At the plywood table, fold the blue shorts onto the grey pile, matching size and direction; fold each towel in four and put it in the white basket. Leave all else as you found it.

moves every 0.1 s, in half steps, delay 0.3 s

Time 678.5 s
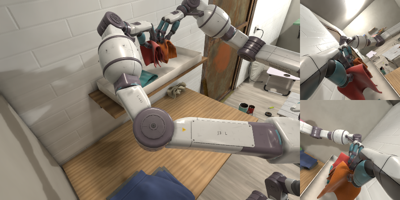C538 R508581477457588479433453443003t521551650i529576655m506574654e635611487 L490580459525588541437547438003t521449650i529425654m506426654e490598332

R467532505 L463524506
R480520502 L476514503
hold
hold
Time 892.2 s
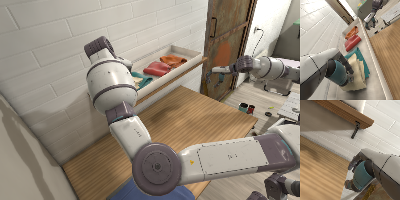C538 R592676506475596512434474571037t521529653i530587655m505587654e734666486 L453611425479597513455502411000t522450652i530432654m505432654e491602303

L486500482t500501500
L486500482i500499501m500499501
L488500485
L489500487t500504501m500497501
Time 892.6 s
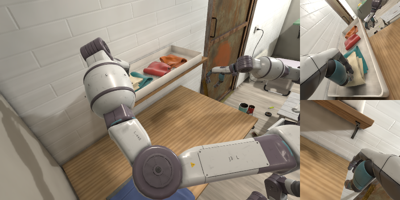C538 R592676506475596512434474571037t521529653i530587655m505587654e734666486 L450611421479597513455502411000t522449652i530432654m506433653e491603302

L493500491
L504500504
L505500507
hold
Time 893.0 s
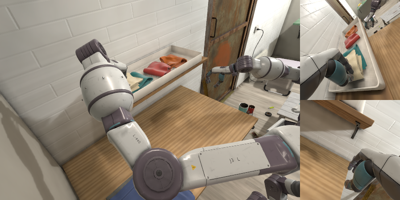C538 R592676506475596512434474571037t521529653i530587655m505587654e734666486 L448611418479597513455502411000t521451652i530431654m506431654e491603300

hold
Li500499500
L500498502500498498500t500502500i500498500m500499500
L497492506498494496500
L497486510497488494500t500503500i500498500m500498500
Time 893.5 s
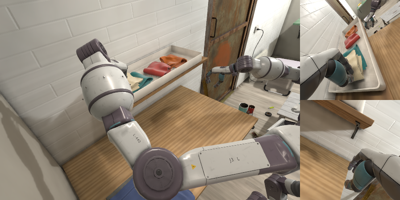C538 R592676506475596512434474571037t521529653i530587655m505587654e734666486 L448611419479597513455502411002t521453653i530431654m506430654e491603300

L497484512495484491500
L499488512497484492500i500499500
L504494517497482492500
L508498519497482492500
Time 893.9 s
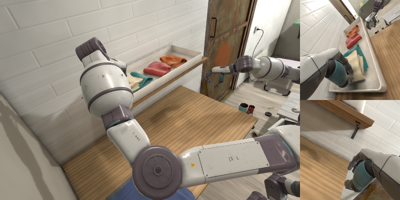C538 R592676506475596512434474571037t521529653i530587655m505587654e734666486 L448609420481598511459502409006t521455653i530429654m506429654e491602302

L510498519497480492500
L510498519497480492500
L510498519497480492500
L510500519497482494500
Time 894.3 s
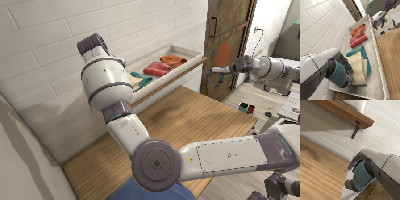C538 R592676506475596512434474571037t521529653i530587655m505587654e734666486 L449608423487599506471502404008t521456653i530428654m506428654e491601305

L510504515497484494500
L509510511498486496500
L508514505500486496500
L508518503500490496500e504500484
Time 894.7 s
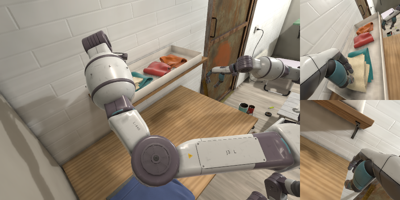C538 R592676506475596512434474571037t521529653i530587655m505587654e734666486 L451608426492600502485501401008t521456653i530428654m506428654e490600308

L504520500500494498500
L500518496
L495512491
L491506487
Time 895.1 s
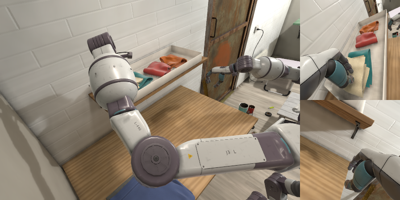C538 R592676506475596512434474571037t521529653i530587655m505587654e734666486 L453610428495600501494500400008t521456653i530428654m506428654e490600307

L490504485
L490502485t500500501
L489502487
L489502487
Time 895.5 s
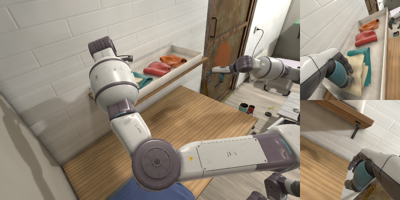C538 R592676506475596512434474571037t521529653i530587655m505587654e734666486 L452613426495600500495500400008t521456653i530428654m506428654e491601304

L489504487m499499500
L487504487
L487504487
L487502487
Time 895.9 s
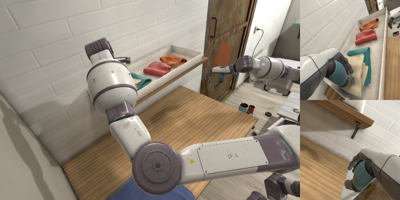C538 R592676506475596512434474571037t521529653i530587655m505587654e734666486 L450613424495600501495500400008t521456654i530428654m506428654e491602303

L490502485
L491502487
hold
L496502498m501500501
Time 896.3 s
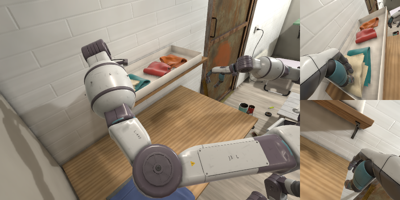C538 R592676506475596512434474571037t521529653i530587655m505587654e734666486 L448613421495600501495500400008t521456654i530428654m505427654e491603302

Lt500501500
hold
Lm500501500
L500498500t500503500i500499501m500499500
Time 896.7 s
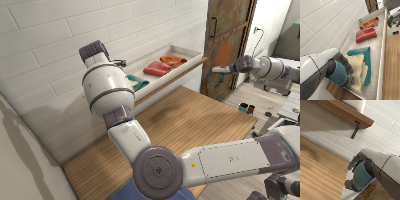C538 R592676506475596512434474571037t521529653i530587655m505587654e734666486 L447614419495600501495500400008t521456654i530428654m506427655e491603301

L502488502
L502480502500502502500t501504500i500497501m500497500
L504476500502504502500t501505500i500496500m500496500
L504474498506504503500t500502500i500497500m500498500
L504472496508506503500t500503500i500496499m500496499
L502470496508508505500t500501500i500498499m500499499
